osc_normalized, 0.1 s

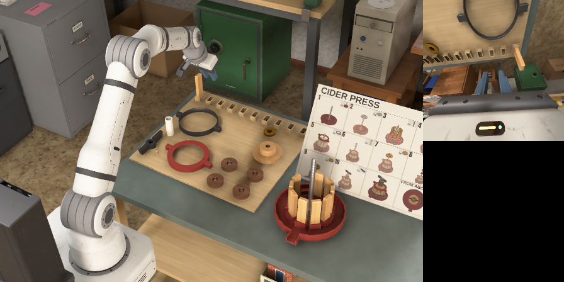R 790 91 173, 45 -4 -89, 7 100 -1, 23. Base. Camera -603 -826 1303, 63 42 -65, 52 -85 -5

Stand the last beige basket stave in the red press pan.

[0.071, 0.122, -0.017, -0.002, 0.001, 0.005, 0.59, 0.000, 0.000, 0.000]
